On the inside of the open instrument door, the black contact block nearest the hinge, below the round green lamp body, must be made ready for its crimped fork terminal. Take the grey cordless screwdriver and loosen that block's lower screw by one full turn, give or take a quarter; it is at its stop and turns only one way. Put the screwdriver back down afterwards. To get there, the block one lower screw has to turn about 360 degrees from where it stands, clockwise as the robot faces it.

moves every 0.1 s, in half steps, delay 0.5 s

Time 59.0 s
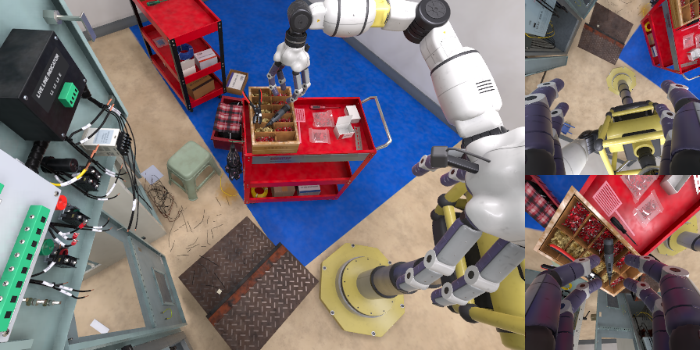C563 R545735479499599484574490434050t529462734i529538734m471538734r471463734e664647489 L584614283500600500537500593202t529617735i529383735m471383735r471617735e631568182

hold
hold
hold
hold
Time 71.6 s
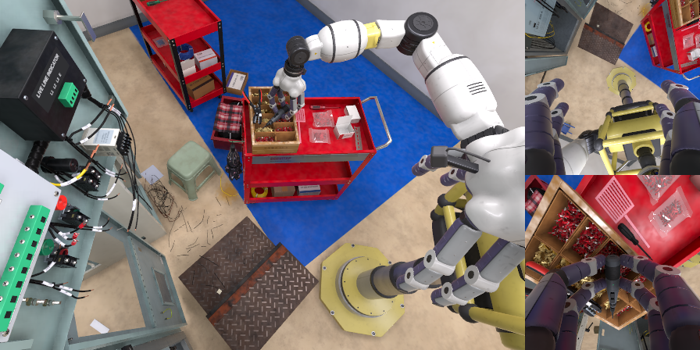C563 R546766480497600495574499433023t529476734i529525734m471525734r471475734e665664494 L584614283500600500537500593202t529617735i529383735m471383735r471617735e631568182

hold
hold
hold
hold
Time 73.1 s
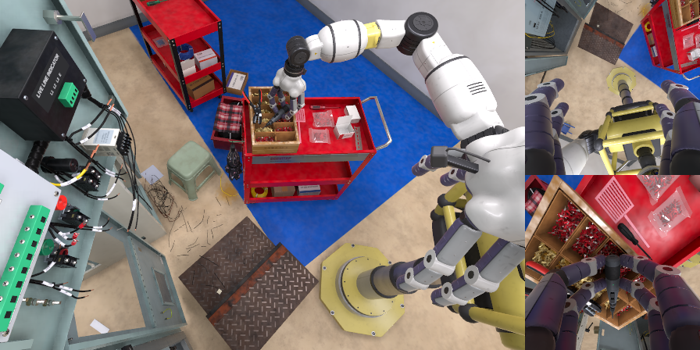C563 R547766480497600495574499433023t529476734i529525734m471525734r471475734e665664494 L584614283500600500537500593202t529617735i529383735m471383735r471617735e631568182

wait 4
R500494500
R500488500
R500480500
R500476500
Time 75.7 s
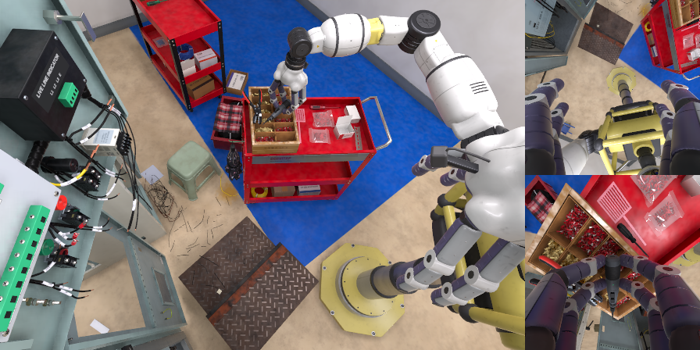C563 R547757480497600495574499433023t529476734i529525734m471525734r471475734e666662494 L584614283500600500537500593202t529617735i529383735m471383735r471617735e631568182

hold
hold
hold
hold
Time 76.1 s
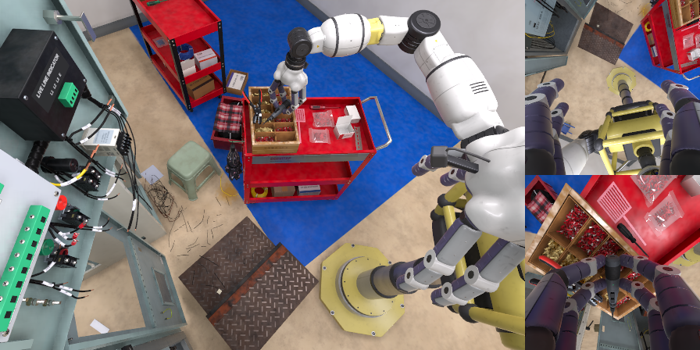C563 R547757480497600495574499433023t529476734i529525734m471525734r471475734e666662494 L584614283500600500537500593202t529617735i529383735m471383735r471617735e631568182

hold
hold
hold
hold
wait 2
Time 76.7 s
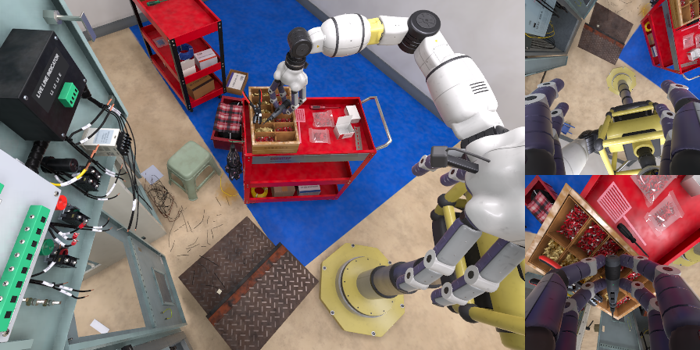C563 R547757480497600495574499433023t529476734i529525734m471525734r471475734e666662494 L584614283500600500537500593202t529617735i529383735m471383735r471617735e631568182

hold
hold
hold
hold
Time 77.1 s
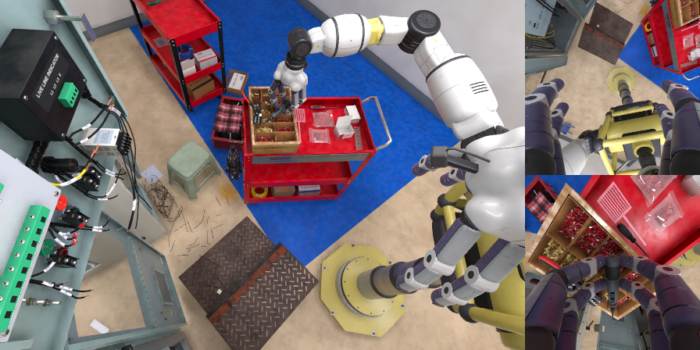C563 R547757480497600495574499433023t529476734i529525734m471525734r471475734e666662494 L584614283500600500537500593202t529617735i529383735m471383735r471617735e631568182

hold
hold
hold
hold
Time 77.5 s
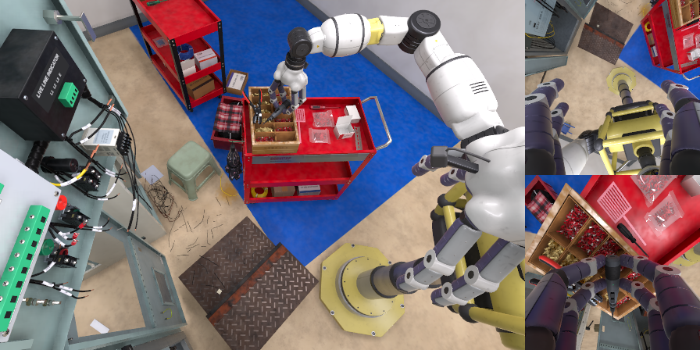C563 R547757480497600495574499433023t529476734i529525734m471525734r471475734e666662494 L584614283500600500537500593202t529617735i529383735m471383735r471617735e631568182

hold
hold
hold
hold
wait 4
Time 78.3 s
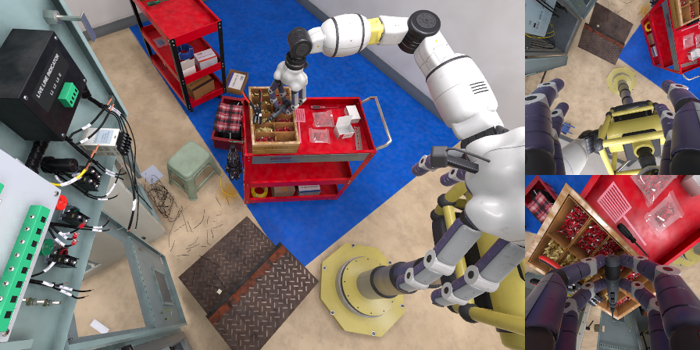C563 R547757480497600495574499433023t529476734i529525734m471525734r471475734e666662494 L584614283500600500537500593202t529617735i529383735m471383735r471617735e631568182

hold
hold
hold
hold
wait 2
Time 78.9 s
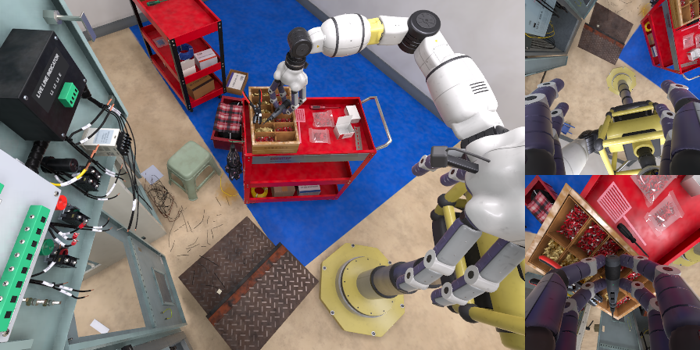C563 R547757480497600495574499433023t529476734i529525734m471525734r471475734e666662494 L584614283500600500537500593202t529617735i529383735m471383735r471617735e631568182

hold
hold
hold
hold
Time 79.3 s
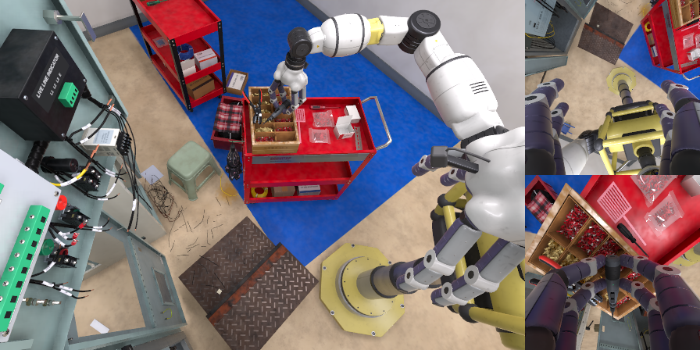C563 R547757480497600495574499433023t529476734i529525734m471525734r471475734e666662494 L584614283500600500537500593202t529617735i529383735m471383735r471617735e631568182

hold
hold
hold
hold
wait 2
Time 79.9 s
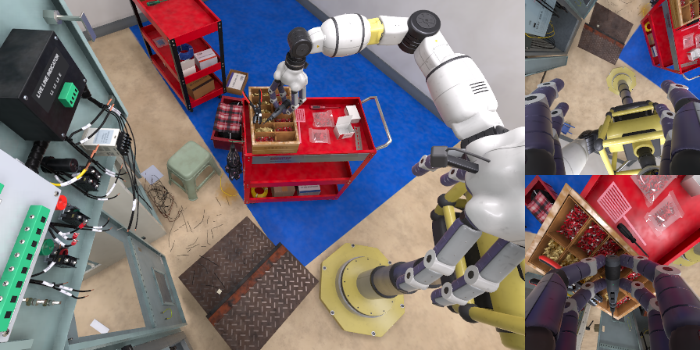C563 R547757480497600495574499433023t529476734i529525734m471525734r471475734e666662494 L584614283500600500537500593202t529617735i529383735m471383735r471617735e631568182

hold
R499484497
R500470494
R500456485
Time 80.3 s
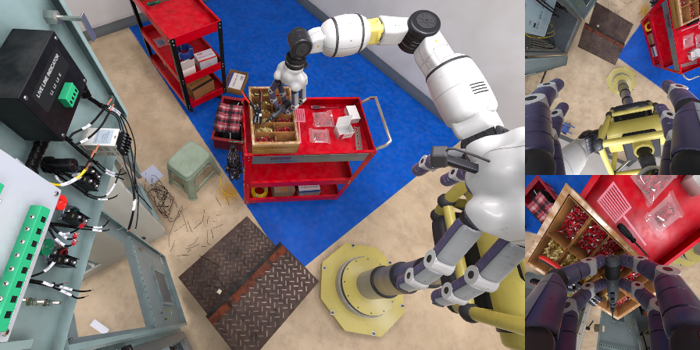C563 R547757480497600495574499433023t529476734i529525734m471525734r471475734e666662494 L584614283500600500537500593202t529617735i529383735m471383735r471617735e631568182

R499446476e498476495
R496438462496502498500
R494436450491506496500
R492434436484508496500
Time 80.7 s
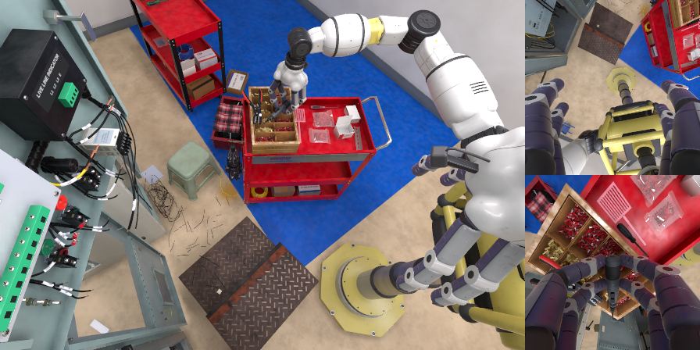C563 R546756480497600495574499433023t530476734i529525734m471525734r471475734e666662494 L584614284500600500537500593202t529617735i529383735m471383735r471617735e631568182

R487430426483510495500
R485432420483510493500e467472480
R485434416483510493500e468468478
R484438413481510494500
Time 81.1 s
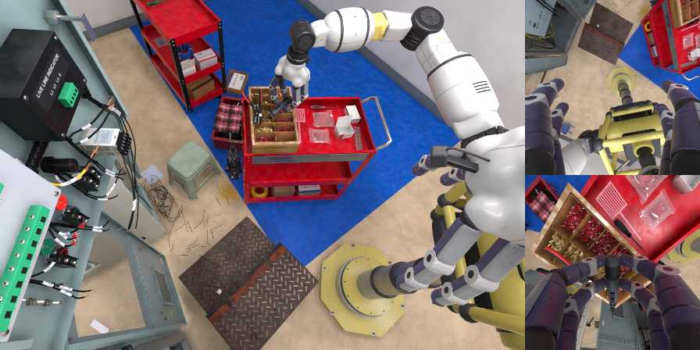C563 R546745474496600495574499433023t530476734i529525734m471525734r471475734e666658493 L584614284500600500537500593202t529617735i529383735m471383735r471617735e630568182

R484440413481512494500
R484444413481512494500
R482444411483510495500
R482446411483510495500e470480479
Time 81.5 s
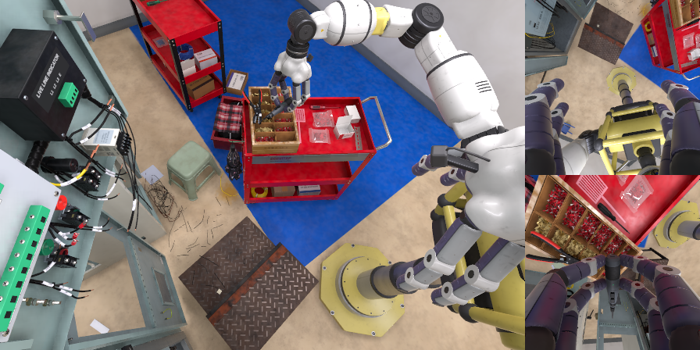C563 R544730458499599484568489428023t530476734i529525734m471525734r471475734e661653490 L584614284500600500537500593202t529617735i529383735m471383735r471617735e630568182

R481446410480510496500e472482480
R480450412480510496500e472484480
R481452410481512494500
R479450407480512496500
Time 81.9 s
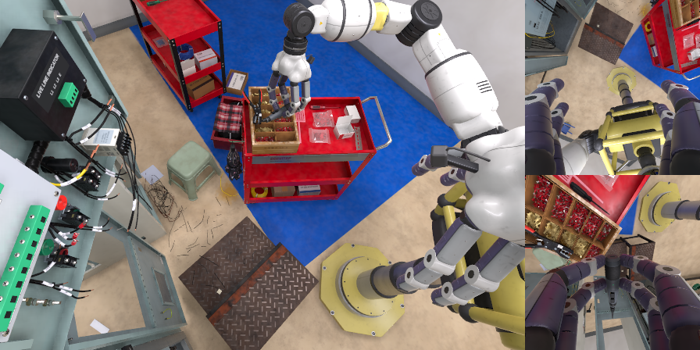C563 R540717439501596472561477424023t530476734i529525734m471525734r471475734e655648486 L584614284500600500537500593202t529617735i529383735m471383735r471617735e631568182

R479452409482510497500
R478454411482510497500
R476454410482510497500e474490479
R477456408480512496500e475486477
